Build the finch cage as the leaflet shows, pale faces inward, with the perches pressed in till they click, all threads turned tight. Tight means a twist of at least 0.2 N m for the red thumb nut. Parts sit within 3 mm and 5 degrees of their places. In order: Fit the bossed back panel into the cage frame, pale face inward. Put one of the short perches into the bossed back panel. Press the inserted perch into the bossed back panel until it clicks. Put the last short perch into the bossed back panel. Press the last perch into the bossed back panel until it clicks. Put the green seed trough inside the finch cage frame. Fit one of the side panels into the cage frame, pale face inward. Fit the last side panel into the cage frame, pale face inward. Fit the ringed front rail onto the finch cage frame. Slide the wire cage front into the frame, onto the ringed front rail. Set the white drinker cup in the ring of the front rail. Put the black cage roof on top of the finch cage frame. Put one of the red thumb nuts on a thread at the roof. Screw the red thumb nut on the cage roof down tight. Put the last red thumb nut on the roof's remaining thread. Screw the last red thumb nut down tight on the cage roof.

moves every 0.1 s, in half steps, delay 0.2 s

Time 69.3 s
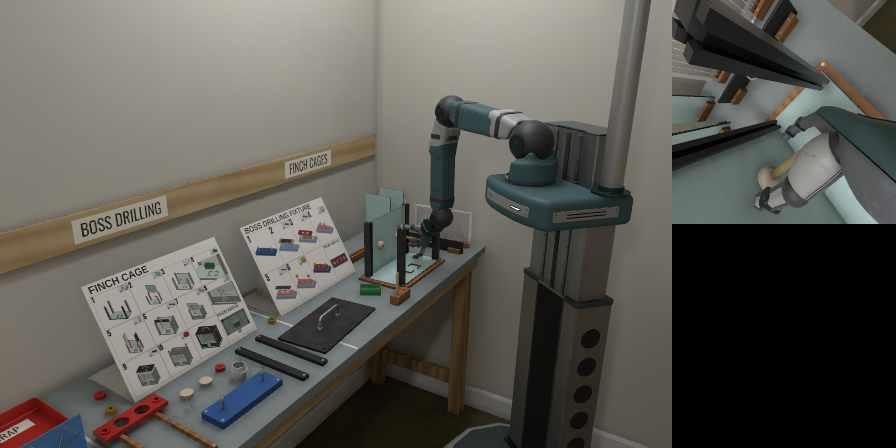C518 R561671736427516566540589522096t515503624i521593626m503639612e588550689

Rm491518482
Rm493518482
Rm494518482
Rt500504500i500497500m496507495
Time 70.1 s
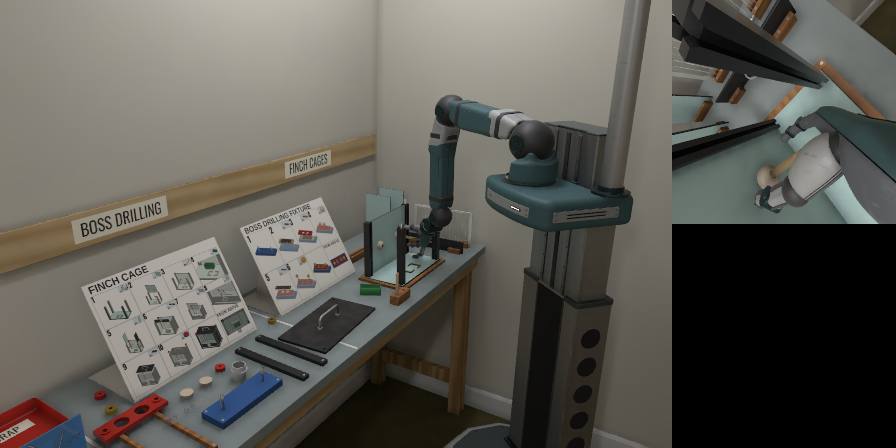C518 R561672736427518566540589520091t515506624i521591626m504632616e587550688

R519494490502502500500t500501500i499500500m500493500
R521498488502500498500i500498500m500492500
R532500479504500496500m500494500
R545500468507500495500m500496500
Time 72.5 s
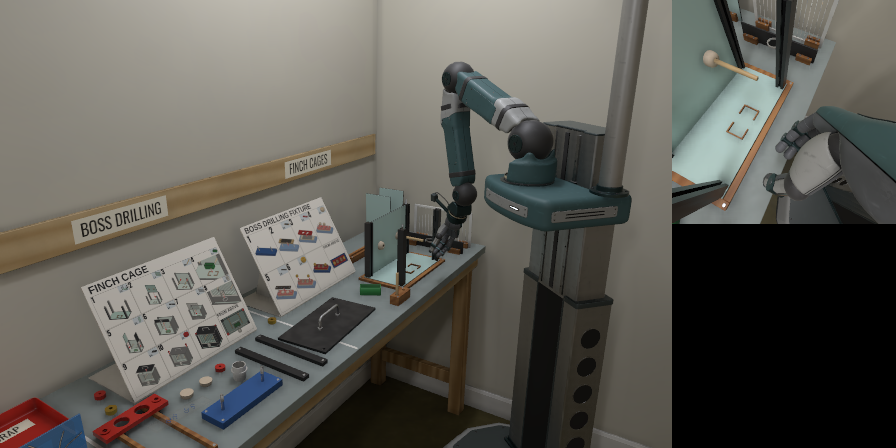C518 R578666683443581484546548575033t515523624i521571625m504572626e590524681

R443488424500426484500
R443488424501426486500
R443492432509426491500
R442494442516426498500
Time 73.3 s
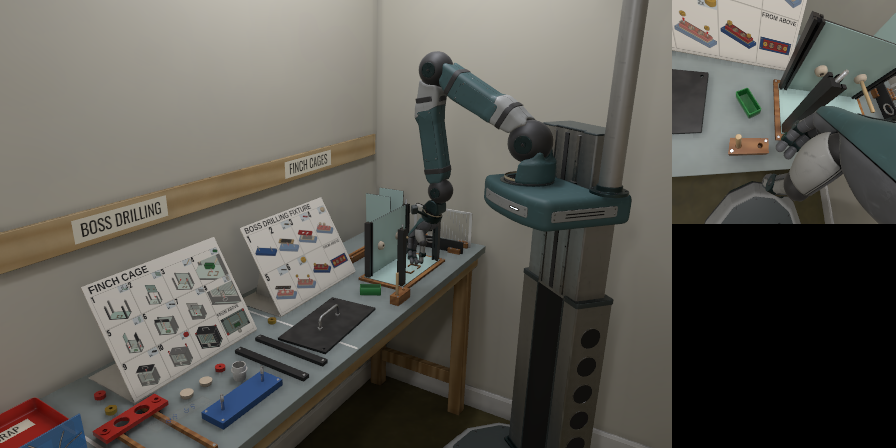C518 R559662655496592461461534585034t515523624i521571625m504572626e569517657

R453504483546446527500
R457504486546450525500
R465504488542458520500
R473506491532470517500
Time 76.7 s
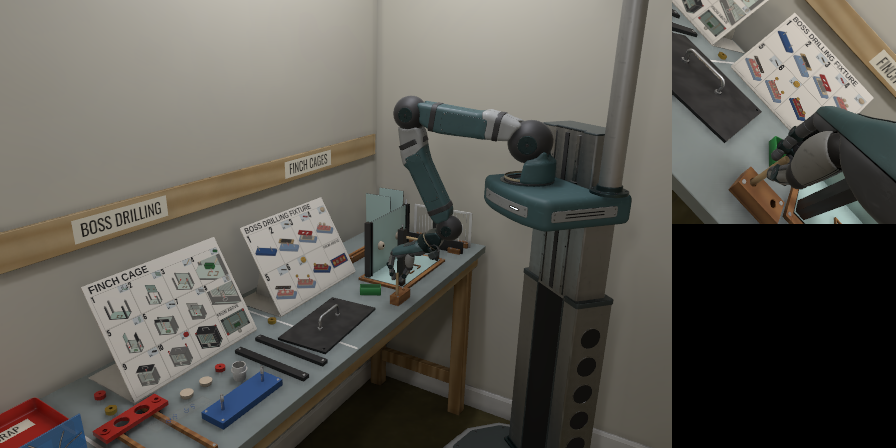C518 R544674650481598509412479543005t515536625i521556625m504556625e552546651

Rt501505498
Rt501506497i499497500
Rt501506497i499496500m500499500
Ri499496499m500498499
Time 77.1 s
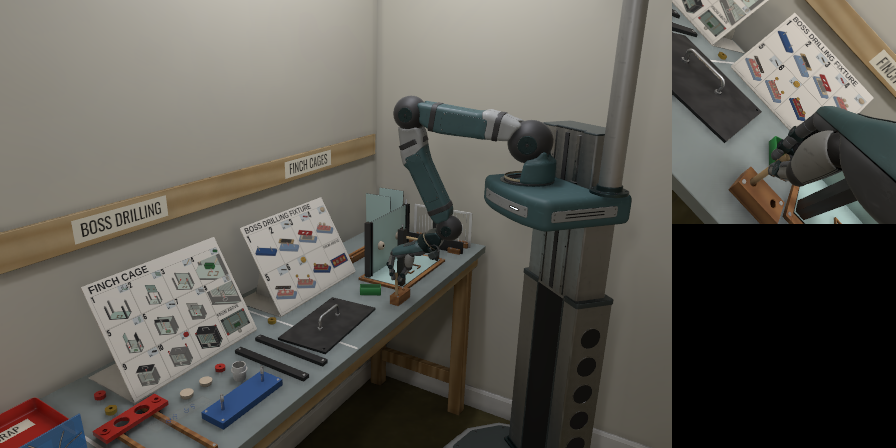C518 R544674650481598509412479543002t515539624i521557626m504556626e552546651

Rt499504499i500495498m500496499
hold
R500496500
R500478500
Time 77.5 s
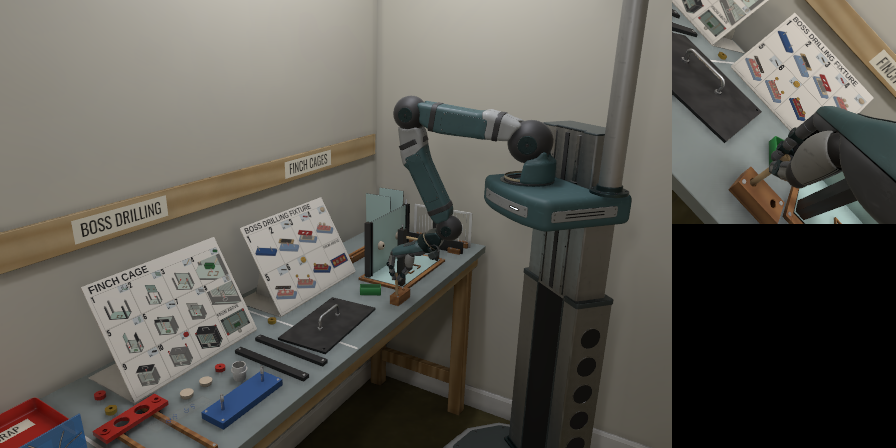C518 R544674650481598509412479543000t516540623i521554626m504556626e552546651

R502456500498502498500
R512450505489508489500
R525456511478518478500
R540470518467528465500
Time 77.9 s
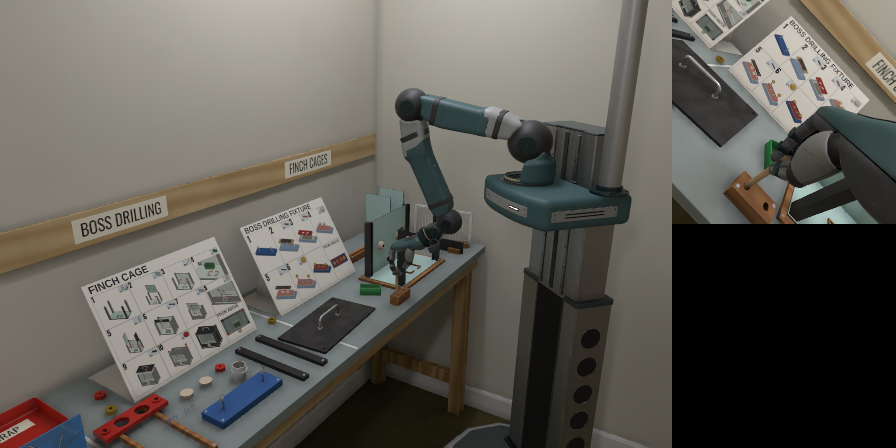C518 R545668650483598508412481544000t515540624i521554625m504556626e553541650

R552482523460536458500
R557490532458544458500
R558492540461552464500
R559496552466560474500
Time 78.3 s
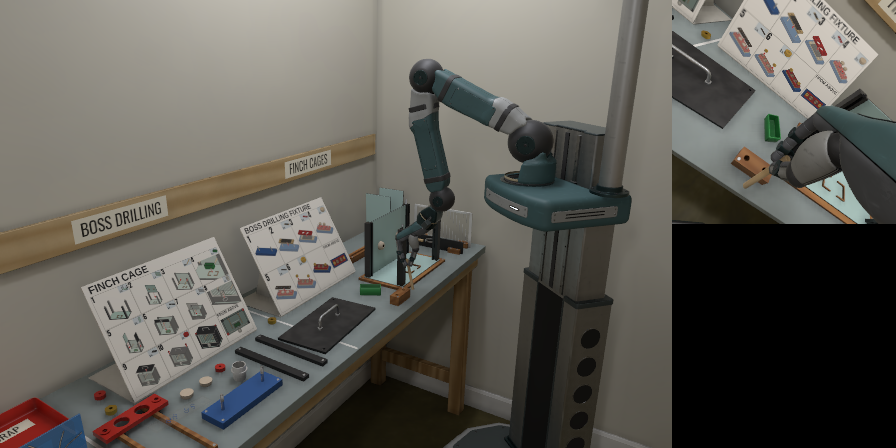C518 R554663653507599484424515563000t515540624i521554625m504556626e563521652

R560500564475566485500
R555502572484570498500
R553504576493572507500
R551506576499574512500
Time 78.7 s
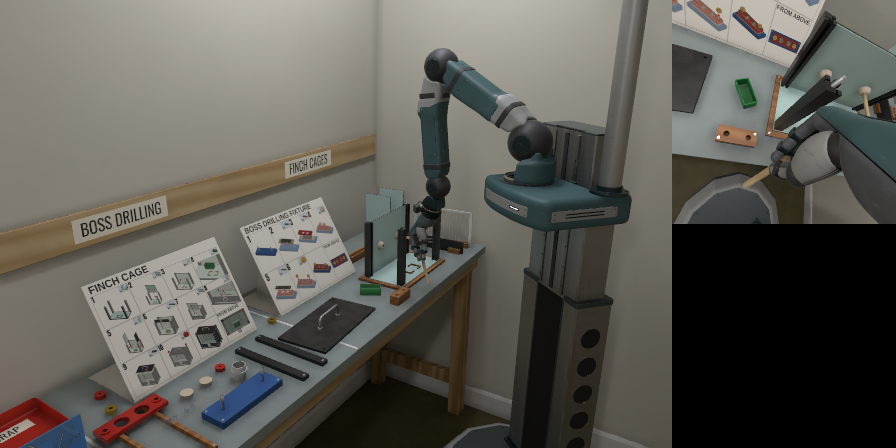C518 R566662663508591459461541583000t515540624i521554625m504556626e575515661

R547508575500574516500
R539508568502572518500
R532508560504570521500
R521510548504570524500
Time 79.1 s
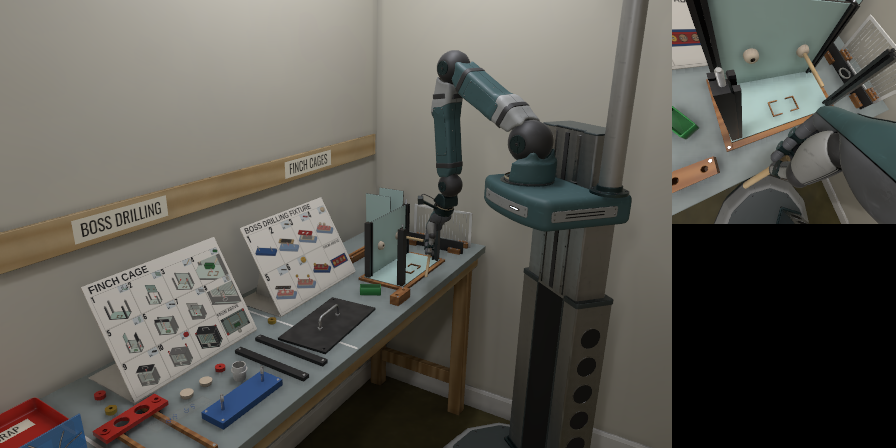C518 R574663678476589461505541591000t515540624i521554625m504556626e586516673

R512510539503570526500
R501510528501568530500
R492512519501566534500
R485514511498564538500
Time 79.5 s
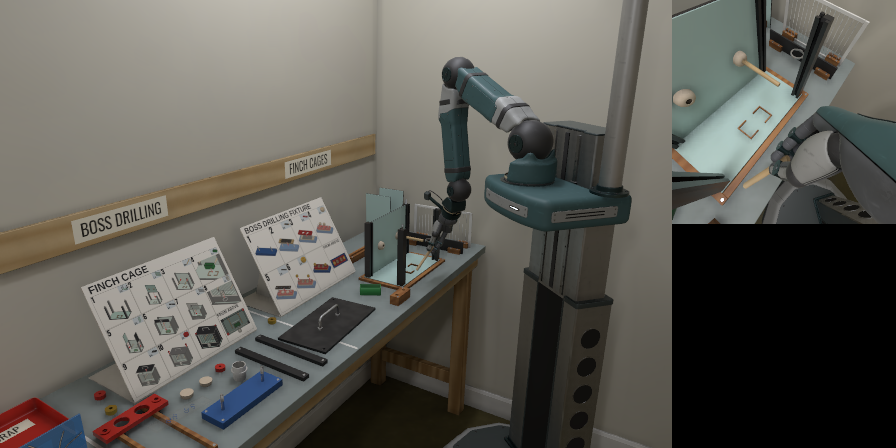C518 R576664688446582483542544579000t515540624i521554625m504556626e591521679

R481514506496562540500
R477514506494560542500
R475516506493560546500
R474516503491558547500
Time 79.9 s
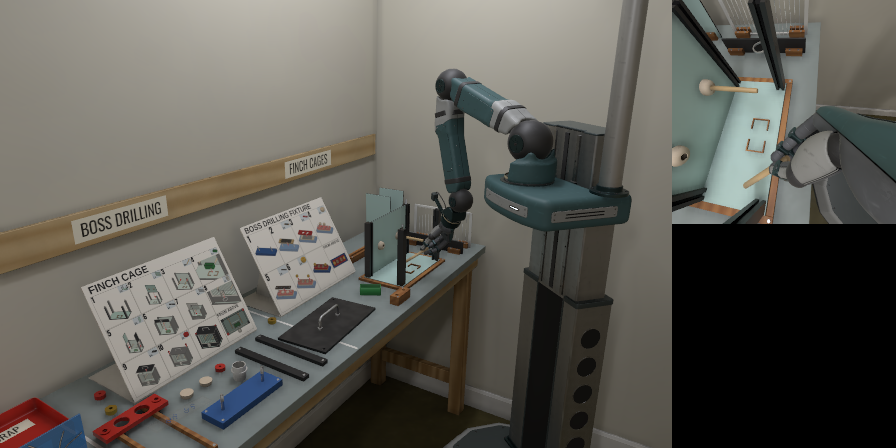C518 R571667692424564512559560554000t515540624i521554625m504556626e587530682

R474516503487556547500
R471514505485554549500
R471514505483552549500
R474514503483544545500
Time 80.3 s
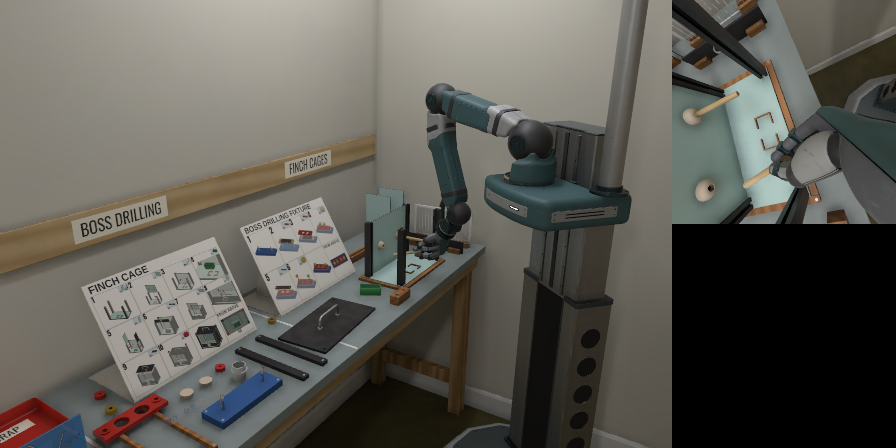C518 R565669694418538542551582525000t515540624i521554625m504556626e579540681

R478510504486534537500
R488506501492520521500
hold
hold
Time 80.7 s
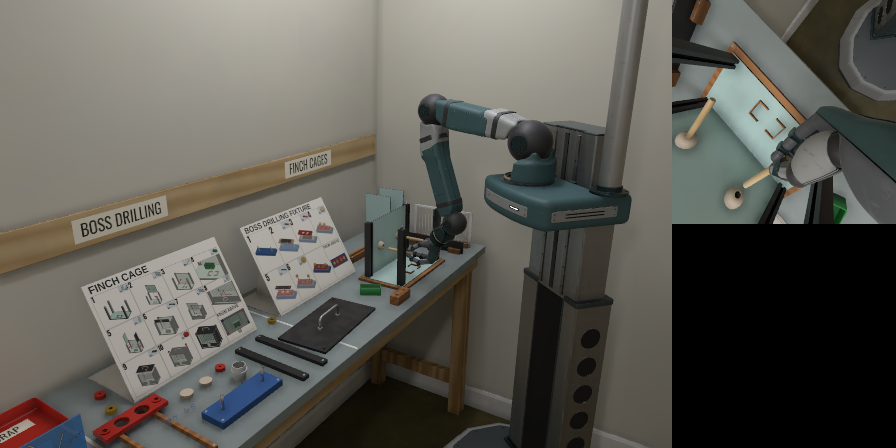C518 R560671696425520563528596503000t515540624i521554625m504556626e573548679

hold
R495488508507492495500
R490480515513484489500
R486488515
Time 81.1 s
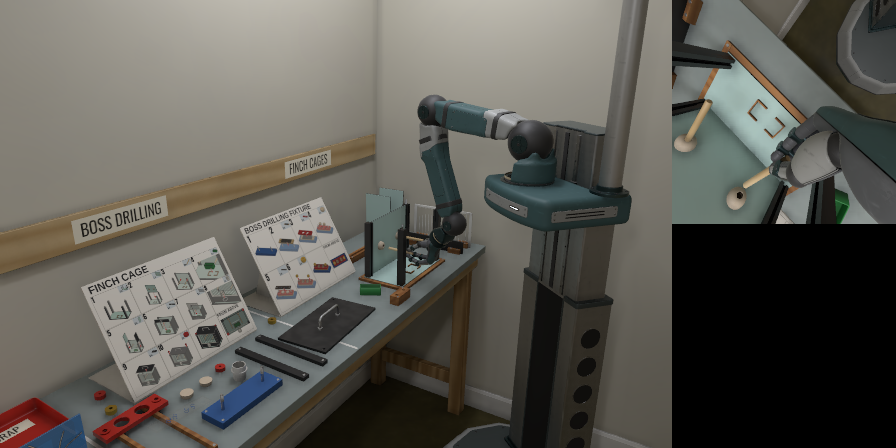C518 R560671696425520563528596503000t515540624i521554625m504556626e573548678

R487502511504494496500
R487506507
R489506505500500500500
R492506503
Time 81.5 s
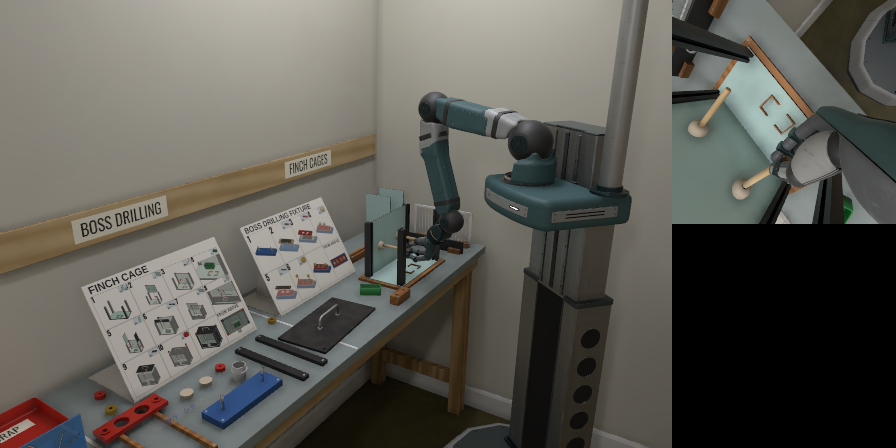C518 R557669698421520559532594511000t515540624i521554625m504556626e574546678

R494506503
R494504503498500500500
R494502503
R494498503
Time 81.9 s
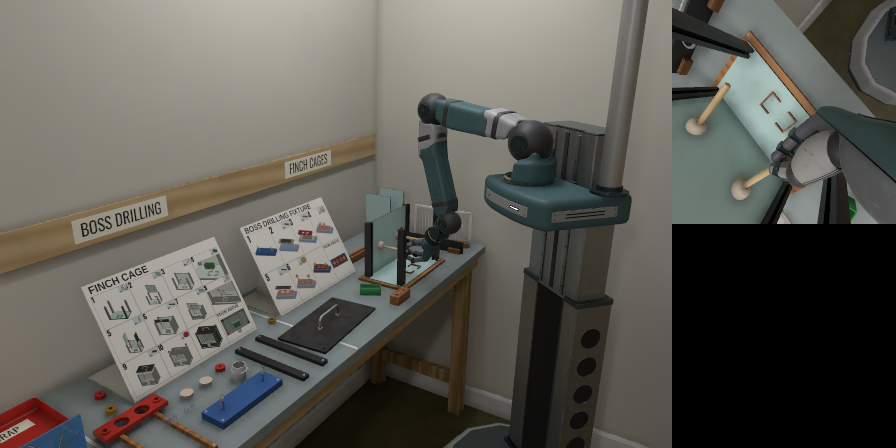C518 R556670699421520558531594510000t515540624i521554625m504556626e573547678

R496498504
R496498504
hold
hold
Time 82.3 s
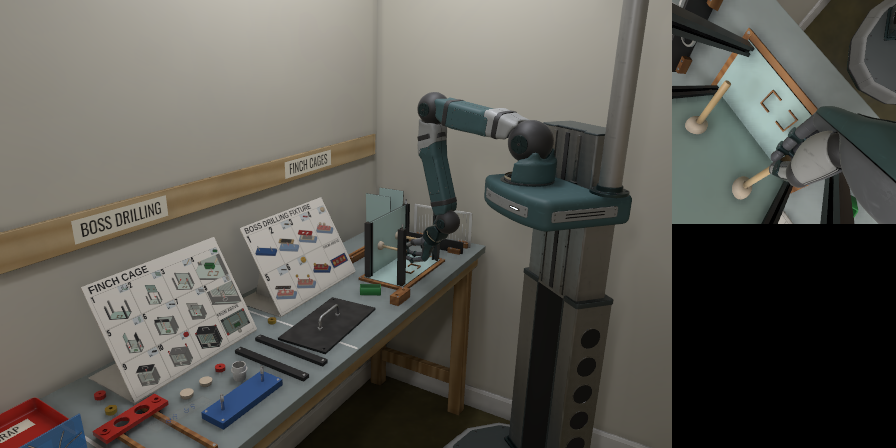C518 R555670699421520558531594509000t515540624i521553625m504556626e573547678

hold
Rt500482501i500511501m500513500
Rt504473501i499511500
Rt506466501i498513501m500520504
Rt501472499i499518501m500524504
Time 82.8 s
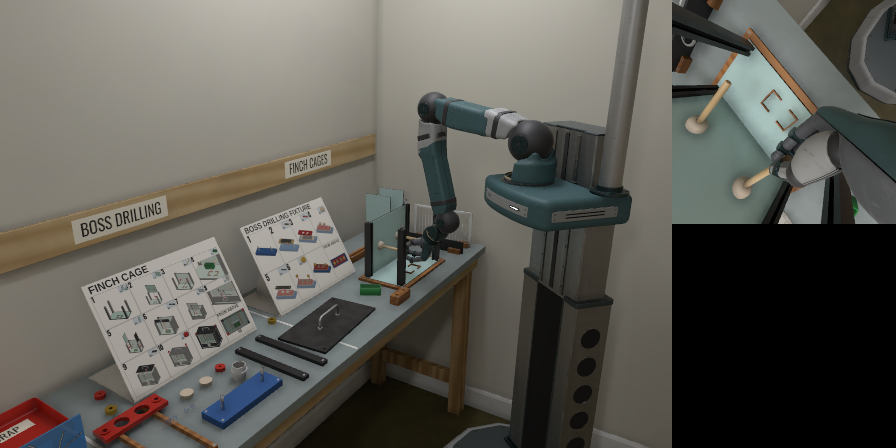C518 R555670700421520558531594509003t515538624i521555625m504558626e573546678

Rt497484499i500520502m500524503
Rt496495499i501519500m500525500
Ri501516498m501524497
Rm501522495
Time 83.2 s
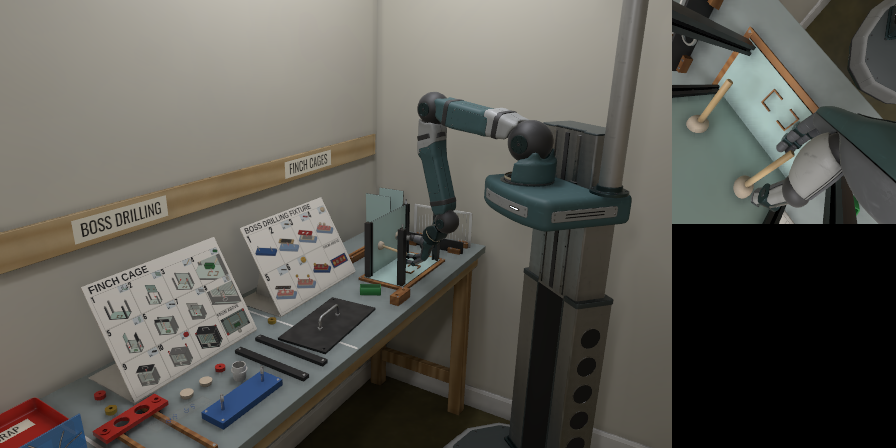C518 R555670700421520558531594510065t518502624i520577627m504587630e573546678

Ri501506499m500519493
Rm500514494
hold
hold
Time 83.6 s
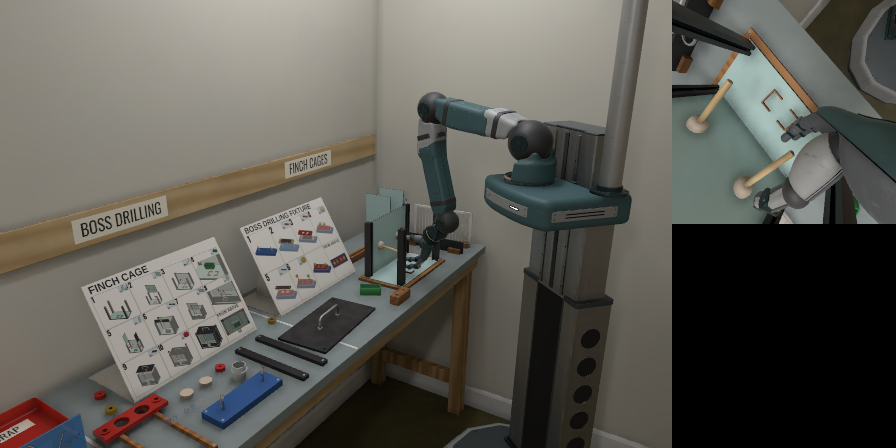C518 R555670700421520558531594510087t515502624i521592625m504615626e573546678

R482508514498504504500
R467516527493508507500
R458520534491510509500
R458518534491510507500
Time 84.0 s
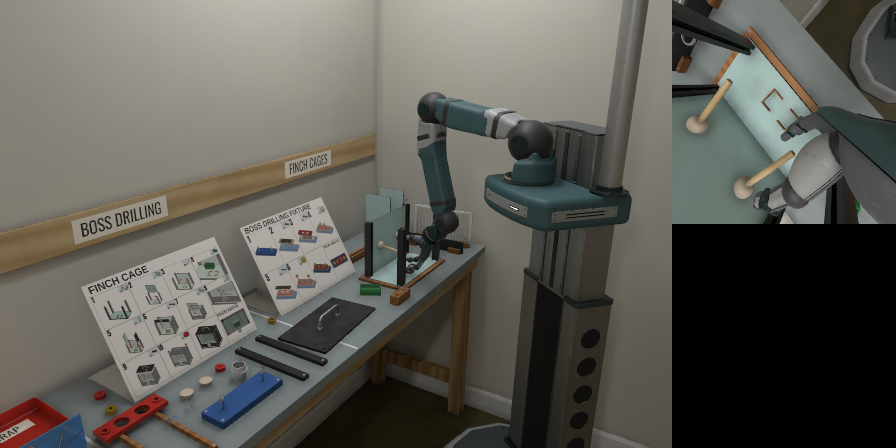C518 R553670701422520559530595509091t515502624i521593625m504623622e572547678

R467512527491506505500
R476506518494504503500
R483502512
R487498509m499504498
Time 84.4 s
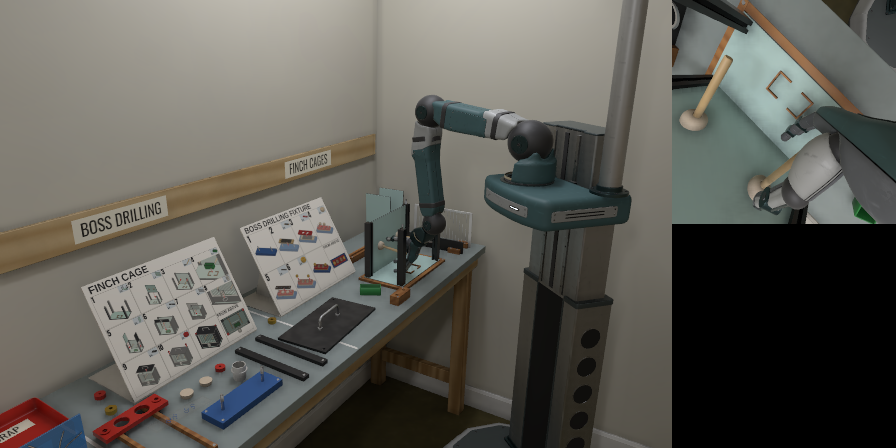C518 R545674708425519563525597501090t515503624i521593625m504622622e571548677

R493494505m499505498
R498490502m498507497
R498492502
Rm500501500
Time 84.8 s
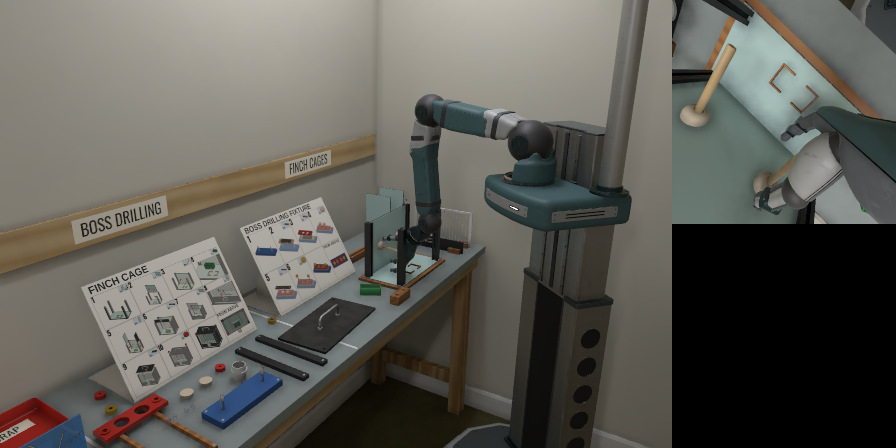C518 R543674709425520563525597499091t515503624i521593625m504623622e571548676

Rm501497502
Rm502493503
Rm501510495
Rm500521486
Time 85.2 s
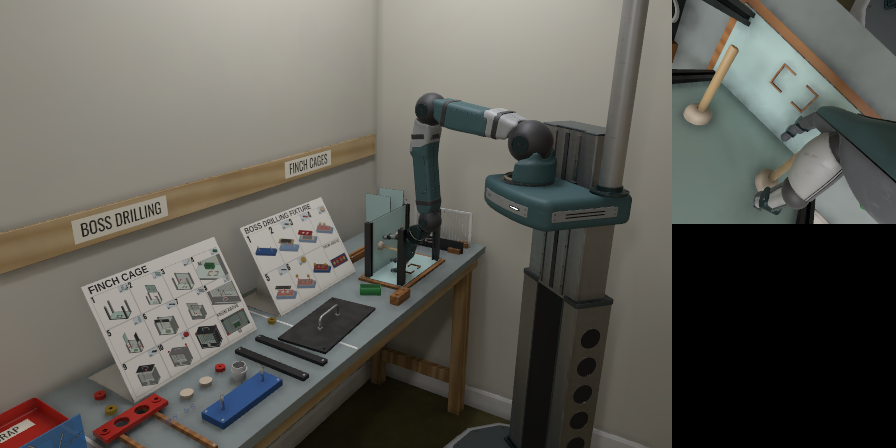C518 R543673709425520563525597499092t515502624i521593625m503626621e571547676

Rm500521486
Rm500521484
Rm499521484
Rm498520484
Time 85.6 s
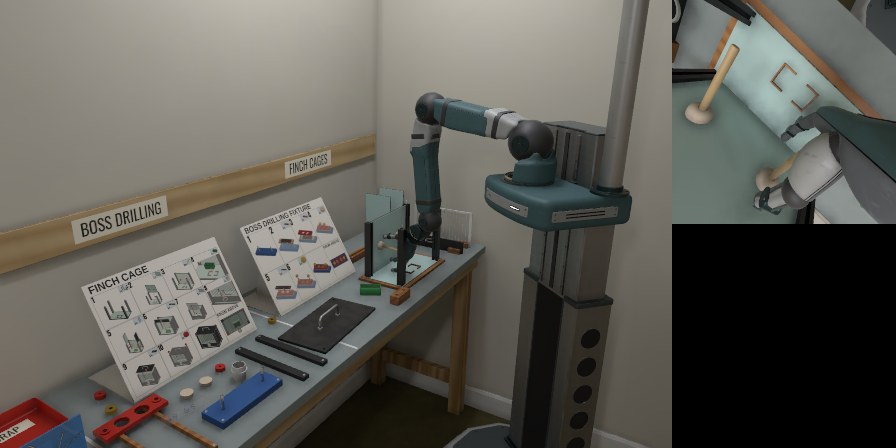C518 R543672709425519563524597500094t515502624i521593625m505630619e571546676

Rm497520484
Rm496520484
Rm495520484
Rm495520484
Rm494520483
hold
Rm496520484
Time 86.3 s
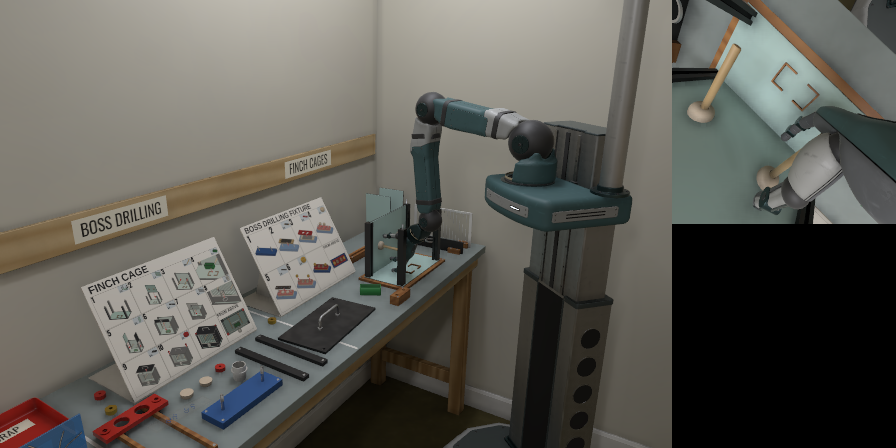C518 R543672709425519563524597500095t515502624i521593625m504632617e571546676

Rm497520484
Rm499520484
Rm500520484
R494508503m501520484
R492506503
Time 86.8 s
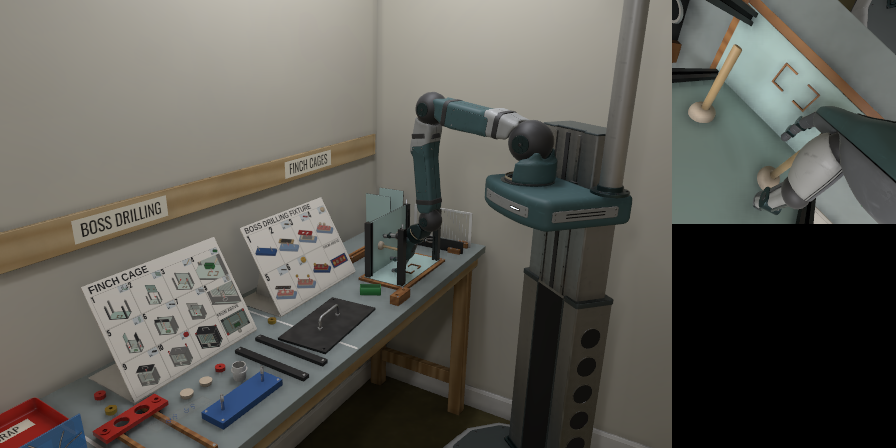C518 R543672709425519563524597500095t515502624i521593625m504632617e571546676

R489506507
R489506509m497520483
Rm495520483
Rm493520483
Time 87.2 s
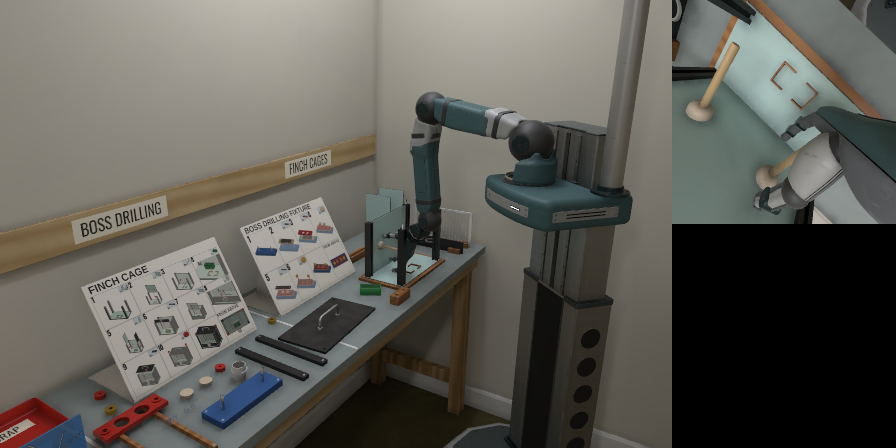C518 R542672709425519563524597500096t515502624i521593625m507633616e570546676

Rm491520483
R491506507m489519483
Rm489519483
hold
